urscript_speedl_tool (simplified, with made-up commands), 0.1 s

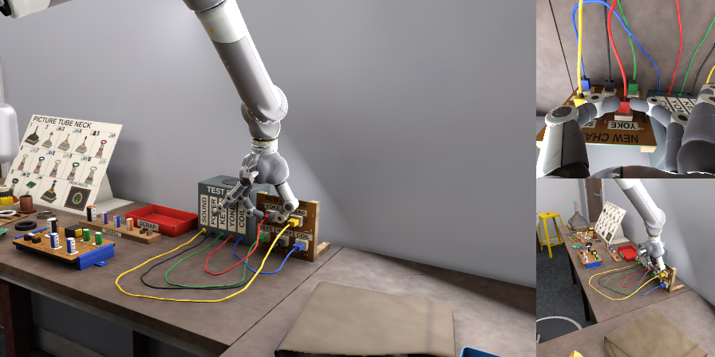R 7 368 1110, 4 99 12, -89 -1 45, 13, tips 0 -20 157, 30 123 159, 0 16 160, -30 122 159. Base. Camera 465, 1 23 97, 100 -3 0

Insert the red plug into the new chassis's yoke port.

speedl(in_tool([0.044, -0.003, -0.005, 0.00, 0.00, 0.00]), a=5)
rq_move(255)
set_thumb([0.000, -0.100, 0.040])
set_index([0.000, -0.021, 0.029])
set_middle([0.000, 0.160, 0.090])
set_ring([0.000, -0.010, 0.020])
set_base([0.000, 0.000, 0.00])
